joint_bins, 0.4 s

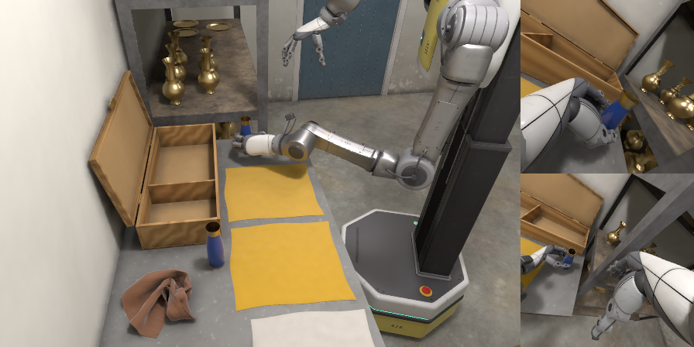R joints 95 38 -79 121 -119 90 -76, 487 7 279, 0 0 -100, 100 0 0, 104, tips 9 -10 133, 25 112 135, 7 113 135, -11 113 131. L joints 2 5 -12 100 11 -27 72, 657 153 62, 53 -77 -35, -82 -57 0, 34, tips 14 -24 134, 25 -72 135, 6 -76 135, -11 -74 131. Torso joints 788. Base. Camera 365 1200 742, 18 -77 -61, -98 -22 0

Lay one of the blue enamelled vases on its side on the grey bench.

128 128 128 128 128 128 128 255 128 128 128 128 128 128 128 128 128 128 128 128 129 140 123 153 116 96 144 46 128 128 128 128 128 128 128 128 128 128 128 128 128 128 128 128
